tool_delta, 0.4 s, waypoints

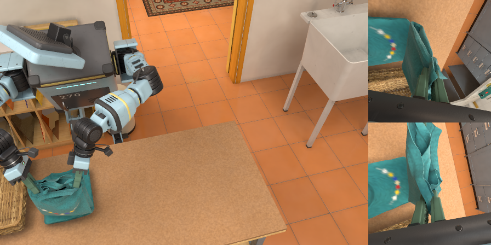R -513 992 577, 37 88 -28, 21 -38 -90, 7. L -376 991 601, -30 85 -43, 21 -38 -90, 7. Base. Camera 2048, 0 75 67, 100 0 0

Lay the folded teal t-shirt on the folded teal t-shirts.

R485514504500503489498 L489501507493502491501 B500500500
